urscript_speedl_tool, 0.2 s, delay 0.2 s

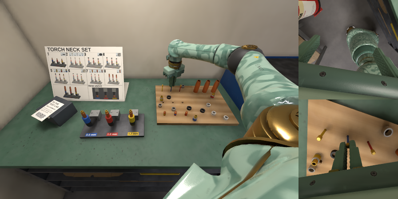R 136 442 588, 2 100 -1, 87 -1 50, 7. L -409 216 -46, 0 100 0, 77 0 64, 110. Base. Head -40 44. Camera 515, 0 69 72, 100 0 0

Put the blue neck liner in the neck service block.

speedl(in_tool([-0.004, -0.054, -0.110, 0.00, 0.00, -0.02]), a=5) # right
rq_move(255) # right
speedl(in_tool([0.000, 0.000, 0.000, 0.00, 0.00, 0.00]), a=5) # left
rq_move(0) # left
set_base([0.000, 0.000, 0.00])
set_head([0.00, 0.00])
